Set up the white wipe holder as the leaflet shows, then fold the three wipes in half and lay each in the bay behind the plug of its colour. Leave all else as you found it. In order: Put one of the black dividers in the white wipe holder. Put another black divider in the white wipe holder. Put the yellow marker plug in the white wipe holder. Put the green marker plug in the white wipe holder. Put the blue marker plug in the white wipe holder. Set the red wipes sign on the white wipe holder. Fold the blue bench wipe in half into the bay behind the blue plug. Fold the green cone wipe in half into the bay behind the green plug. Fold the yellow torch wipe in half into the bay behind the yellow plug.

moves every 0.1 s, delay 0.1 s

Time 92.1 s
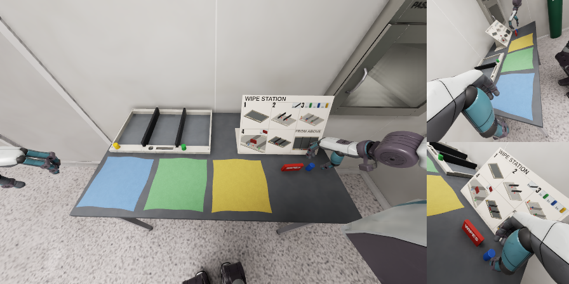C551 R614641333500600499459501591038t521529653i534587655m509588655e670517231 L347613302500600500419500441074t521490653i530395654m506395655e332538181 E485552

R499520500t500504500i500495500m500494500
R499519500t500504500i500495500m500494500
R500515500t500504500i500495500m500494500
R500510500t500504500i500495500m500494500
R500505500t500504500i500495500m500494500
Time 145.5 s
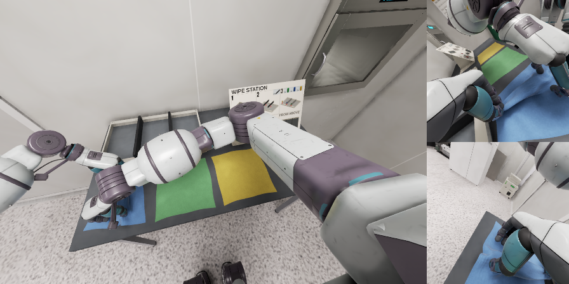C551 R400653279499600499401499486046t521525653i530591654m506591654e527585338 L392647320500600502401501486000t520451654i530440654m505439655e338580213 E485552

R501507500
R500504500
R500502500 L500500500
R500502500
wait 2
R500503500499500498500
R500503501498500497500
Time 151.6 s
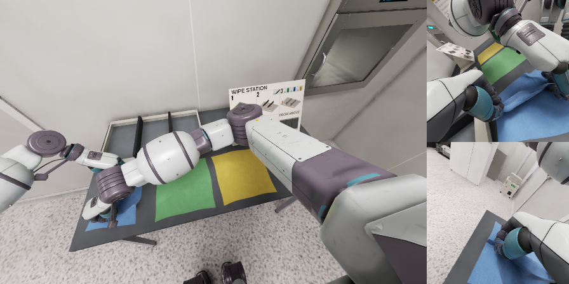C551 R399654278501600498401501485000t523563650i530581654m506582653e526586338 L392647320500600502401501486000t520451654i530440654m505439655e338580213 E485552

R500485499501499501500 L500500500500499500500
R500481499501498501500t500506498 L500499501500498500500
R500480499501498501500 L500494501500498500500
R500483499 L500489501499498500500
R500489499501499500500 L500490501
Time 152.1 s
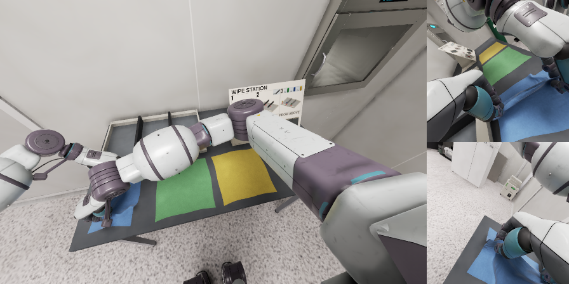C551 R399644278499600499401499483000t522563651i530581654m506582653e526581340 L392645321500600502401501483000t520451654i530440654m505439655e337579212 E485552

R500494499 L500495501
L500499500
hold
hold
R500492502e500492503 L499492501
R500483504499499500500e501486505 L499484503
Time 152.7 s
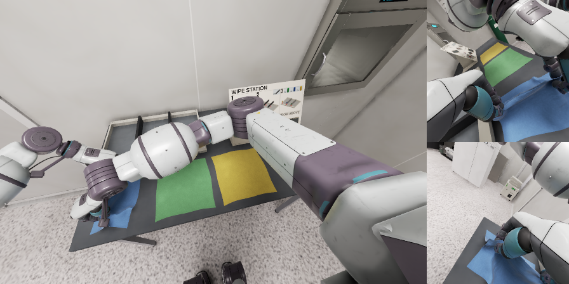C551 R399643278500600500402500482000t522563651i530581654m506582653e525579341 L392643321500600501402501483000t520451654i530440654m505439655e337579213 E485552

R499473507e501480507 L498474507
R499468511e502478508 L498468511501499501500
R499464518500499500500e503474509 L497463518
R498463524e505472509 L496463523502499500500
R496465530e506473508 L495466528502499500500
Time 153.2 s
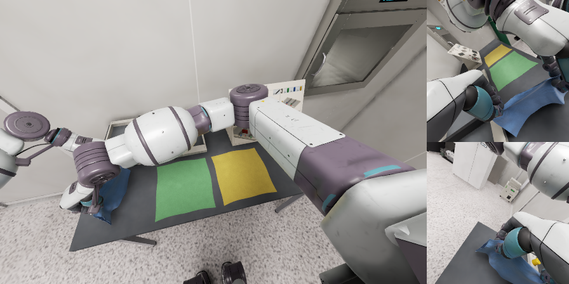C551 R399628283499600500402499481000t522563651i530581654m506582653e526569344 L390629326499600503402500482000t520451654i530440654m505439655e337576217 E485552

R495467534500499500500e507475507 L494468532502499501500
R495473537e507480506 L493473536503499501500
R495479540e507485504 L493479540503499501500
R495487543500499500500e507491503 L493488543503499501500
R494493546e506495502 L492494545503499501500
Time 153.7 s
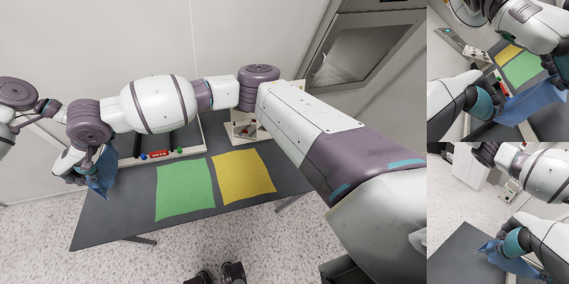C551 R396612304499600500402499479000t522563651i530581654m506582653e530556348 L387612347499600508402500480000t520451654i530440654m505439655e341577237 E485552

R494500547e504500501 L493499545503499501500
R494500547e502500500 L493500546504499501500
R495503546500499500500e500503499 L493503545504499501500
R495506545e498505499 L493506545
R495512544e496508498 L494511544503500502500
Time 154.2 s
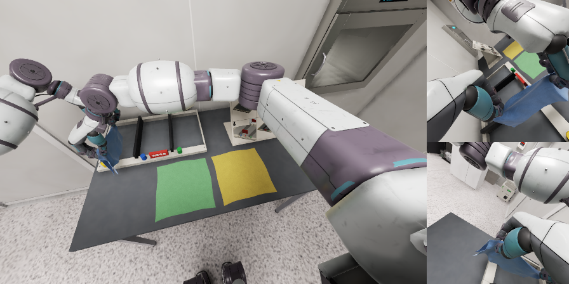C551 R393612329500600499403499478000t522563651i530581654m506582653e531558348 L382612371498599513402501478000t520451654i530440654m505439655e350578257 E485552

R495515543501500500500e494510497 L495516543503499502500
R496517541e493510497 L496518541
R498518538501499500500e493510497 L497518538502499501500
R501518533e496510497 L500518533503500501500
R504516528e499509497 L504517528
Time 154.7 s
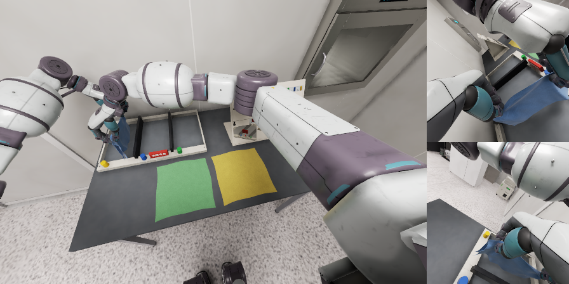C551 R391620351500600499403500476000t522563651i530581654m506582653e527563346 L381620393497599515403501477000t520451654i530440654m505439655e362578275 E485552

R511516522e506510499 L511518521
R517518516e514510500 L517518516501499501500
R522519511e519510501 L521519511
R523517508e521509501 L523517509
R523518505e521510500 L524519506
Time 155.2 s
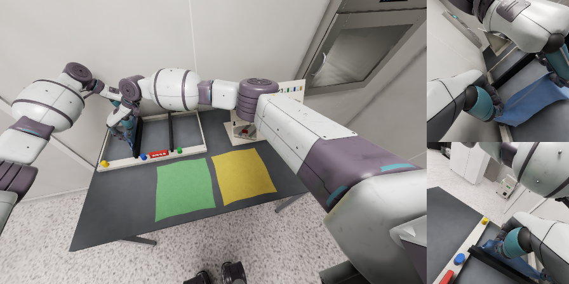C551 R399629361500600500403500477000t522563651i530581654m506582653e534568346 L388630403496599517403500477000t520451654i530440654m505439655e370581283 E485552

R523520505e521511500 L523520505
R522519506e520510500 L522519505
R522520505e519510499 L522520505
R522519505e519509498 L522519505
R523518505e520509498 L523518505501500500500
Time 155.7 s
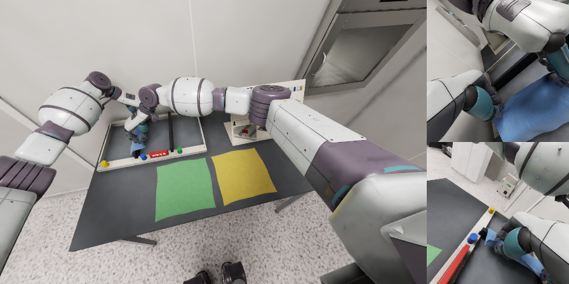C551 R411640364499600500403499477000t522563651i530581654m506583653e545574345 L401640406496599517403500477000t520451654i530440654m505439655e376586285 E485552

R525518505e521509498 L524518505
R525516505e521508498 L524515506
R522512506e518505498 L522512506
R517510504e514505498 L518510504
R512507503e510503498 L512506503
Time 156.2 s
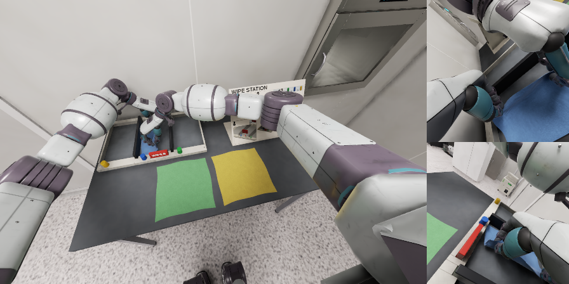C551 R423648367499600500403499477000t522563651i530581654m506583653e555578344 L413649409496598517403500477000t520451654i530440654m505439655e381590288 E485552

R507505501e506502499 L508504501
R504502501 L503502501
hold
R500499500 L500499500
hold
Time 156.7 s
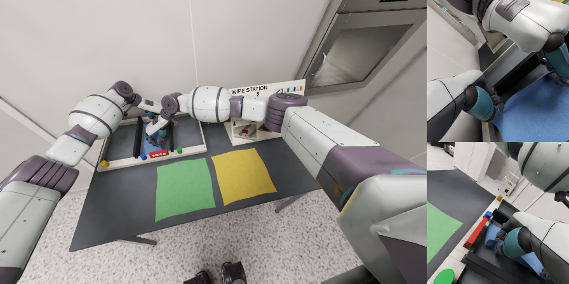C551 R426650368499600500403499477000t522563651i530581654m506583653e557578344 L416650410496598517403500477000t520451654i530440654m505439655e383591288 E485552

hold
R499500500t501505498 Lt503484495i499509497
R497499500t500494501i499499499m500503500 Lt502495497i500498500m500496499
R496499499t499473503i500508500m500509501 Lt501514500i500482503m500482501
R496499499t500462503i500515501m500513501 Lt502524501i501466501m500466502
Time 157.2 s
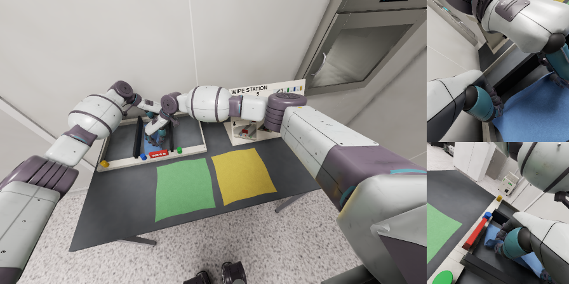C551 R425649368500600500403499477006t522556652i530581653m506586653e556578344 L416650409496598517403500477000t519453653i529439654m505434654e382591288 E485552

R497499499t500469502i500515501 L499500500t502526500m500474500
R497497499t500477500 L497499500t500519500i500478499m501484499
R497495499m500502500 L498499500i500490498m500486499
R497492499 L499499499t500504500m500487500
R498489499 L499499499m500487500
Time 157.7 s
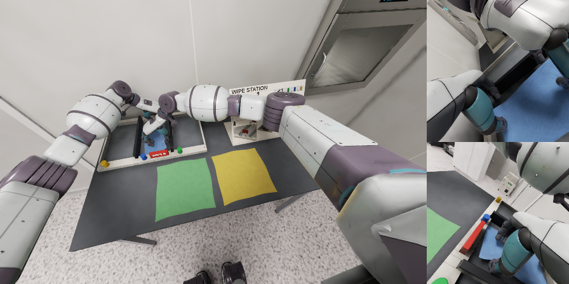C551 R423647367500600500403500477055t521520653i530596654m506596654e555577344 L414650409496598518403500477053t521480654i530405655m506408654e382591287 E485552

R499486500 L500497499m500489500
R501484501 L500494500m500490500
R504481501e506489503 L500492500
R510477501e512486504 L500489500m500495501
R515473501e517484503 L499487499m500502501
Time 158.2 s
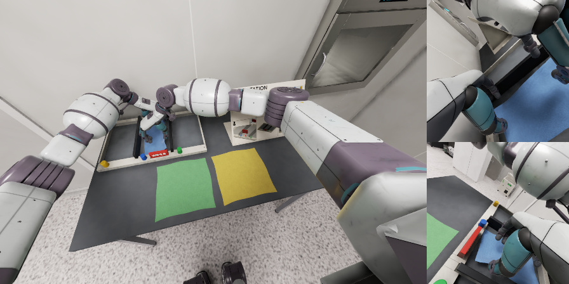C551 R425638367499600500403499477056t521520653i530596654m506596654e558572346 L413646409496598518403500477060t521480654i530404655m506396654e381589287 E485552

R518464499501500500500e522481503 L501484500m500506501
R519454497e524476504 L505482500499500500500m500507500
R522452493501501501500e527475503 L512482494498500500500
R524453492e529476501 L519484488497500499500
R527454490501501500500 L525490475495500498500
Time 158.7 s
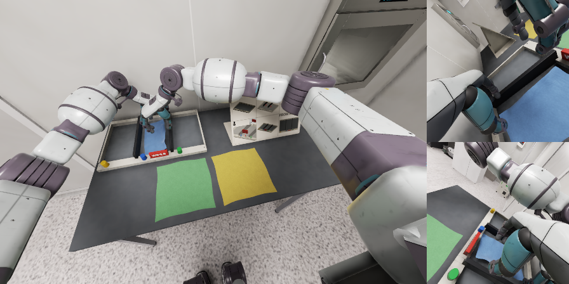C551 R436615365498600503403499478056t521519653i530596654m506596654e572560347 L418637407496599515403500477056t521481654i530404655m506403654e378587287 E485552

R529457488501501500500 L528499463493501497500
R532461484501501501500 L527502456494501497500e483511476
R534466479 L525501454495500497500
R537476472500500502500e542488488 L525499453
R538487466500500502500e544493485 L525499452
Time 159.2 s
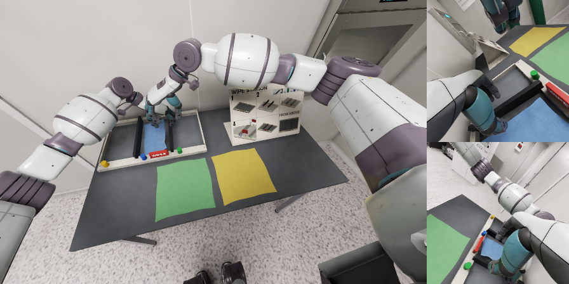C551 R452596357496600505402498479056t521519653i530596654m506596654e588552345 L431637386500600507403502477056t521480654i530404655m506403654e371592277 E485552

R537498462500499502500e543499482 L525499452499500499500
R534506459500498501500e537503482 L525500453
R530511456501497500500e532503483 L525503453498500499500
R524514454503497498500e525503486 L526506454497499499500
R516520455503497497500e513505491 L525507455497500499500
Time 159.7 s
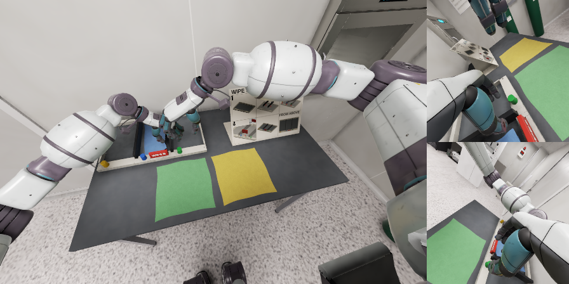C551 R470597335494599508403496476056t521519653i530596654m506596654e610551335 L445637360500600506403502476056t521480654i530404655m506403654e362597261 E485552

R507528456501497497500e503510497 L524509454
R500535459e496517500 L520513455498500500500
R496538462498500498500 L517514459498500500500
R495539465497500498500 L513515469498501500500
R494540467496500499500 L509516479
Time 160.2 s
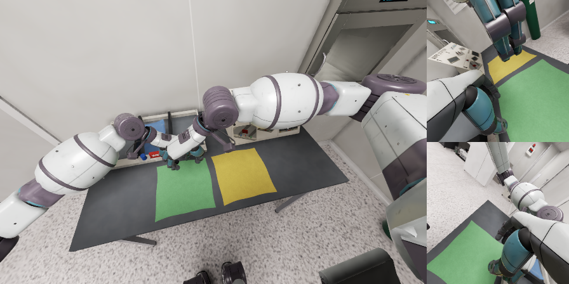C551 R472616311498600509404500474056t521519653i530596654m506596654e610561334 L457644336500600502403501477056t521480654i530404655m506403654e358602248 E485552

R493542468496501499500 L504513489
R493543469496501500500e488530497 L501508497
R493542472496501500500
R494540475497501500500
R495533480498501500500
